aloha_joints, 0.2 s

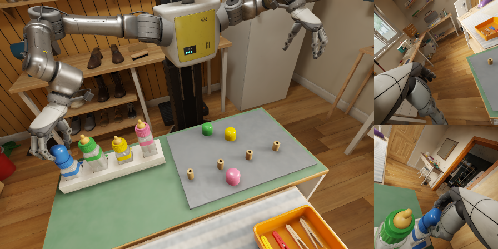R joints 108 117 -118 105 -126 56 -107, 483 -683 992, 14 -17 -98, 61 -76 22, 38, tips 14 24 134, 26 78 135, 7 79 135, -11 47 60. L joints 80 77 -57 143 72 -98 98, 530 241 1096, 0 0 -100, -96 -29 0, 104, tips 9 10 133, 25 -112 135, 7 -113 135, -11 -113 131. Torso joints 665. Base. Camera 1024 -445 1413, -70 26 -66, 42 90 -9
[1.388, 1.350, -0.989, 2.496, 1.249, -1.709, 1.712, 1.00, 0.009, 0.010, 0.133, 0.025, -0.112, 0.135, 0.007, -0.113, 0.135, -0.011, -0.113, 0.131, 1.891, 2.050, -2.060, 1.828, -2.206, 0.981, -1.863, 0.37, 0.014, 0.024, 0.134, 0.026, 0.078, 0.135, 0.007, 0.079, 0.135, -0.011, 0.047, 0.060, 0.665, 0.000, 0.000, 0.000]

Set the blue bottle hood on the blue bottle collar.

[1.388, 1.350, -0.989, 2.496, 1.249, -1.709, 1.711, 1.00, 0.009, 0.010, 0.133, 0.025, -0.112, 0.135, 0.007, -0.113, 0.135, -0.011, -0.113, 0.131, 1.876, 2.010, -2.061, 1.698, -1.982, 0.967, -2.040, 0.22, 0.012, 0.035, 0.132, 0.025, 0.073, 0.134, 0.007, 0.075, 0.133, -0.011, 0.047, 0.060, 0.665, 0.000, 0.000, 0.000]
